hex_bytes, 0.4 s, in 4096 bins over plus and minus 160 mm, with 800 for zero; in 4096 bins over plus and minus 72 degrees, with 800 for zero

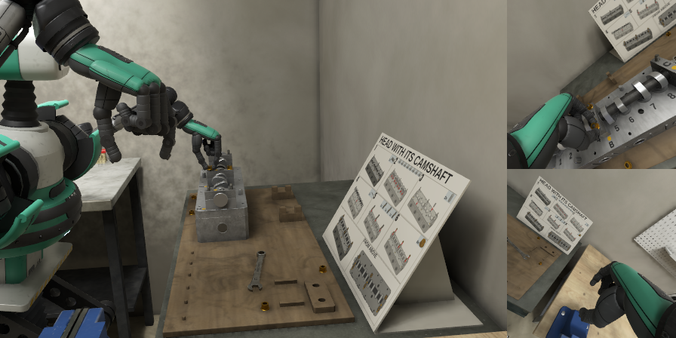R -150 126 590, 0 100 0, 100 0 7, 30, tips 15 16 125, 15 78 126, 6 44 74, -10 40 66, -22 39 59. L -140 331 1309, 3 100 1, -100 4 -9, 1, tips 14 -35 124, 16 -58 126, 6 -44 69, -10 -40 61, -21 -40 55. Base. Camera 1341, -1 26 97, 100 5 0

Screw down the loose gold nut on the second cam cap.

800800800800800800AEF8008008008008008008008008008008008008008008008038007F980183ED7AFFA8008008008008008008007FE7D68017F37DF7FB7EF7E4800800800
